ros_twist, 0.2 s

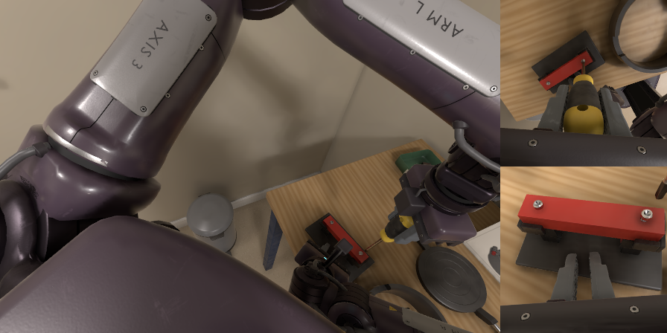R 385 -14 885, 72 -7 -69, -10 -100 0, 13. L 407 -78 1100, 1 0 -100, -85 -53 -1, 32. Base. Camera 114 42 1509, 47 36 -81, 60 -80 0

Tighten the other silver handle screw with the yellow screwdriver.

right_twist: {linear: {x: 0.000, y: 0.000, z: 0.000}, angular: {x: 0.00, y: 0.00, z: 0.00}}
right_gripper: {position: 0.013}
left_twist: {linear: {x: 0.008, y: 0.006, z: -0.002}, angular: {x: -0.01, y: 0.00, z: 2.06}}
left_gripper: {position: 0.000}
cmd_vel: {linear: {x: 0.000, y: 0.000}, angular: {z: 0.00}}
